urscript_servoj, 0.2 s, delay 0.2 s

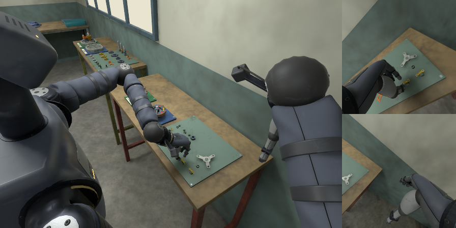R joints 99 60 -62 111 -101 98 -133, 505 -275 356, 0 0 -100, 100 0 0, 96, tips 15 -12 123, 21 106 124, 4 106 125, -13 107 122, -28 104 102. L joints 88 25 -110 121 36 -82 107, 470 34 45, 7 0 -100, -100 2 -7, 6, tips 15 -31 124, 15 -62 126, 6 -44 74, -10 -40 66, -21 -39 59. Torso joints 704. Base. Camera 131 -389 672, 45 67 -60, 83 -56 0
servoj([1.7362, 1.0457, -1.0832, 1.9386, -1.7648, 1.7144, -2.3236]) # right
rq_move(0) # right
set_thumb([0.015, -0.012, 0.123]) # right
set_index([0.021, 0.106, 0.124]) # right
set_middle([0.004, 0.106, 0.125]) # right
set_ring([-0.013, 0.107, 0.122]) # right
set_little([-0.028, 0.104, 0.102]) # right
servoj([1.5351, 0.4293, -1.9271, 2.1124, 0.6278, -1.4358, 1.8682]) # left
rq_move(239) # left
set_thumb([0.015, -0.031, 0.124]) # left
set_index([0.015, -0.062, 0.126]) # left
set_middle([0.006, -0.044, 0.074]) # left
set_ring([-0.010, -0.040, 0.066]) # left
set_little([-0.021, -0.039, 0.059]) # left
set_torso([0.704])
set_base([0.000, 0.000, 0.0000])

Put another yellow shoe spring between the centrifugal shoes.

servoj([1.7356, 1.0457, -1.0836, 1.9394, -1.7653, 1.7140, -2.3228]) # right
servoj([1.5135, 0.4073, -1.9605, 2.0680, 0.5948, -1.4038, 1.8842]) # left
rq_move(236) # left
set_middle([0.006, -0.043, 0.074]) # left
set_little([-0.021, -0.039, 0.060]) # left
set_base([0.000, 0.000, 0.0001])
